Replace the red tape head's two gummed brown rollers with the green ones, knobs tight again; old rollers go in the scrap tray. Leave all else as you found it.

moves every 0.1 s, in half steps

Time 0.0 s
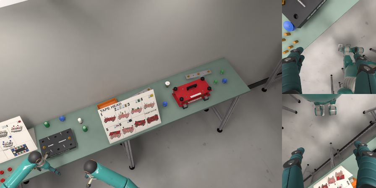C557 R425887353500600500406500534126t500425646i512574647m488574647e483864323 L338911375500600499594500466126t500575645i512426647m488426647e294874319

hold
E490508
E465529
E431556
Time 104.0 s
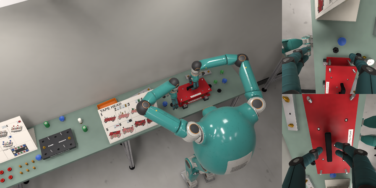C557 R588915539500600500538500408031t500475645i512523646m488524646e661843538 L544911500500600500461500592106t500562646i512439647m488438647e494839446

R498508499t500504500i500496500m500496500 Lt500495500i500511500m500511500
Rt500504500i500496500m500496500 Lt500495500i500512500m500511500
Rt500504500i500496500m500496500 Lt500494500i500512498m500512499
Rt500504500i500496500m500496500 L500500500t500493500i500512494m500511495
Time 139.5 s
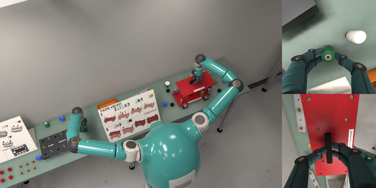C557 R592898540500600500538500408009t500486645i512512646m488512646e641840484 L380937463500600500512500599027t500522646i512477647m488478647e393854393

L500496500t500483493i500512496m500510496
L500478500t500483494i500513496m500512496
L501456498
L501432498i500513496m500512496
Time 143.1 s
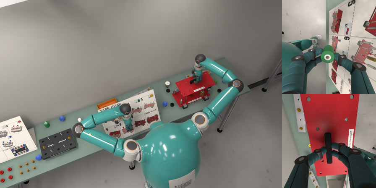C557 R592897540500600500538500408009t500486645i512512646m488512646e641841484 L465904447499600500465500594024t500520645i512478647m488479646e398848415

L502524501501496498500e503664551
L499524502e516652539
L497522501500496500500e525622528
L500516500500496500500e523580518
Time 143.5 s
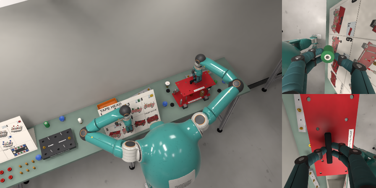C557 R592897540500600500538500408009t500486645i512512646m488512646e641840484 L465909448500600500463500593024t500520645i512478647m488479646e401879423

Le511536509
L500502500
hold
hold
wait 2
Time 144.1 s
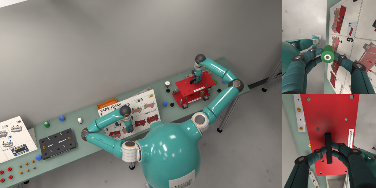C557 R592898540500600500538500408009t500486645i512512646m488512646e641841484 L465910448500600500462500592024t500520645i512478647m488479646e402884424

B500498500
B499495500
B499491500
Lt500486495i500514496m500513496 B499487500
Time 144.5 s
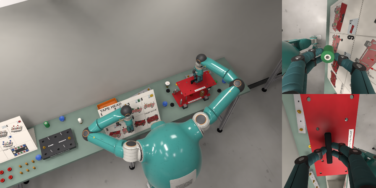C557 R594897541500600500538500408009t500486645i512512646m488512646e643841484 L467910448500600500462500592024t500520645i512478647m488479646e404884425

B499484500
B498481500
B497478500
B497475500
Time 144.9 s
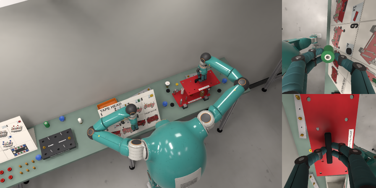C557 R601897543500600500538500408009t500486645i512512646m488512646e650841487 L474910451501600500462500592024t500520645i512478647m488479646e412884427

B497472500
B497470500
B497468500
B497466500
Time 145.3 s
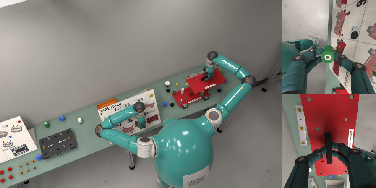C557 R616898547500600500538500408009t500486645i512512646m488512646e663841490 L488910455500600500462500592024t500520645i512478647m488479646e424884431

B496464500
B496463500
B496462500
B496461500
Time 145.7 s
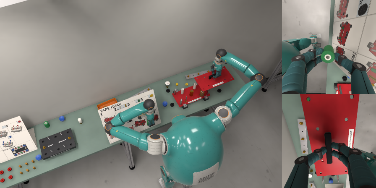C557 R631897552500600500538500408009t500486645i512512646m488512646e678841495 L504910459500600500462500592024t500520645i512478647m488479646e439884435

B496461500
B496461500
B496461500
B496461500
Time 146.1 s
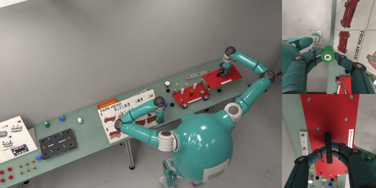C557 R646898556500600500538500408009t500486645i512512646m488512646e694841500 L519910464500600500462500592024t500520645i512478647m488479646e456884440

B496462500
B496464500
B496466500
B497467500
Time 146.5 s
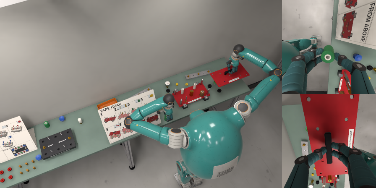C557 R663898561500600500538500408009t500486645i512512646m488512646e710841504 L536910468500600500462500592024t500520645i512478647m488479646e471884445

B497469500
B497471500
B497474500
L499500497 B498477500
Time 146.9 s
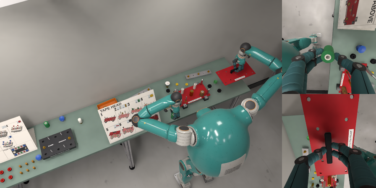C557 R673898564500600500538500408009t500486645i512512646m488512646e722841508 L546910472500600500462500592024t500520645i512478647m488479646e483884448

B498480500
B498483500
B499486500
B499490500
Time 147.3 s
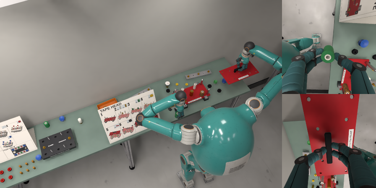C557 R681898566500600500538500408009t500486645i512512646m488512646e729841510 L554910474500600500462500592024t500520645i512478647m488479646e491884451

B499493500
hold
hold
hold
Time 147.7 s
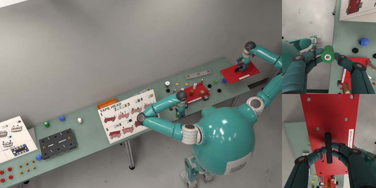C557 R682898567500600500538500408009t500486645i512512646m488512646e731841510 L555910474500600500462500592024t500520645i512478647m488479646e492884451

hold
hold
L505476509e498462510
L512456522e498426521
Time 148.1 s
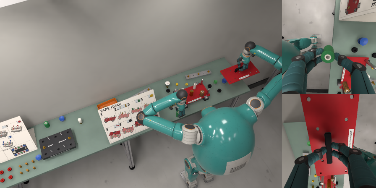C557 R682898567500600500538500408009t500486645i512512646m488512646e731841510 L556907476500600500462500592024t500520645i512478647m488479646e492881452

L525462551e511416537
L537482578e526426552
L547494597e538428561
L551496603e547428560
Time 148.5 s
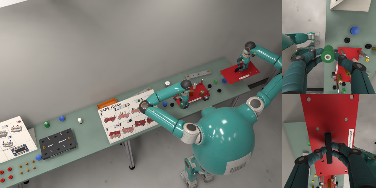C557 R682898567500600500538500408009t500486645i512512646m488512646e731841510 L564903493500600499461501592024t500520645i512478647m488479646e497864462

L550498605e556434559
L549500602e561458562
L545510592502500501500e558490558
L537520578e552508547
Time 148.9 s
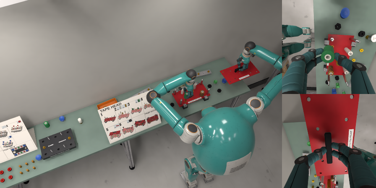C557 R682898567500600500538500408009t500486645i512512646m488512646e731841511 L574905514500600499461501592024t500520645i512478647m488479646e509856475

L525532549
L512540522
L502532505
hold
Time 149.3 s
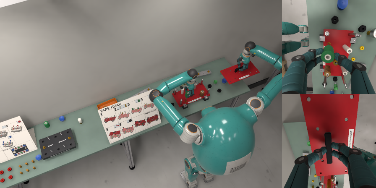C557 R682898567500600500538500408009t500486645i512512646m488512646e731840510 L576911519500600500461500592024t500520645i512478647m488479646e514859480

hold
hold
L500508500
L497518501
L497522501
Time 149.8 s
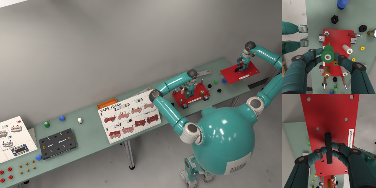C557 R682898567500600500538500408009t500486645i512512646m488512646e731840510 L576913519500600500461500592024t500520645i512478647m488479646e514860479

L500522500
L500528500
L500536500
L500548500
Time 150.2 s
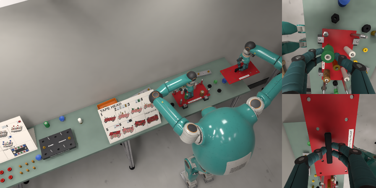C557 R682898567500600500538500408009t500486645i512512646m488512646e731840510 L576918519500600500461500592024t500520645i512478647m488479646e513864479

L499558502
L499552502
L500538500
L500520500
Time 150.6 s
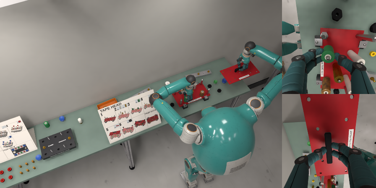C557 R682898567500600500538500408009t500486645i512512646m488512646e731840510 L576930519500600500461500592024t500520645i512478646m488479646e514870479

hold
hold
hold
Lt500493498i500507498m500506498
L500500500t500501500i500501500m500501500
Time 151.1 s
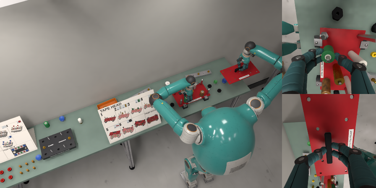C557 R682898567500600500538500408009t500486645i512512646m488512646e731840510 L576931519500600500461500592025t500521646i512478646m488479646e513870479

Lt500501500i500498500m500498500
Lt500502500i500497500m500497500
Lt500503500i500496500m500496500
L500496500t500509500i500492500m500492500
L500486500t500515500i500486500m500486500
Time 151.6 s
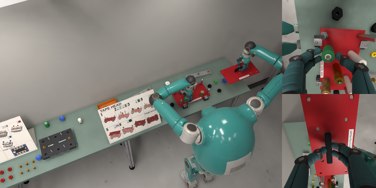C557 R682898567500600500538500408009t500486645i512512646m488512646e731840510 L576930519500600500461500592039t500528646i512472647m488473646e514870479

L500472500i500490500m500489500
L501454498
L506442500m500497500
L534446512
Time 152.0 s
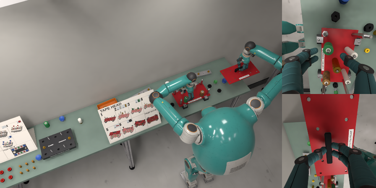C557 R682897567500600500538500408009t500486645i512512646m488512646e731840510 L577920520500600500461500592057t500538646i512464647m488464646e514865480

L567460525
L592480535
L600494541
L594500539
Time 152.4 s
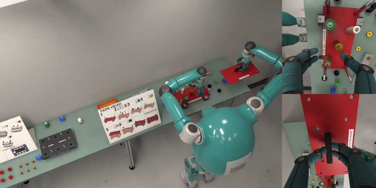C557 R682898567500600500538500408009t500486645i512512646m488512646e731840510 L594916527500600499461500592057t500538646i512464647m488463646e530862489

L583500534
L564506524
L545510516
L522508509
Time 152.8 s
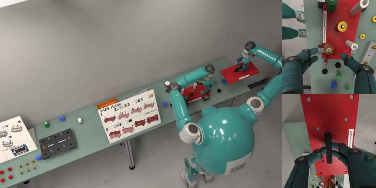C557 R682898567500600500538500408009t500486645i512512646m488512646e731840510 L609917533500600500461500592057t500538646i512464647m488463646e545862494

hold
hold
hold
hold
hold
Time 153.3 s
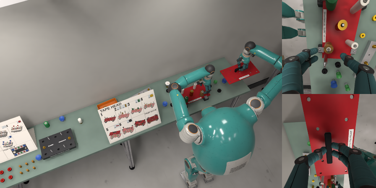C557 R682898567500600500538500408009t500486645i512512646m488512646e731840510 L609918533500600500461500592057t500538646i512464647m488463646e546862494

L500500500e500472500
Le502444496
Le505434493
Le510434491
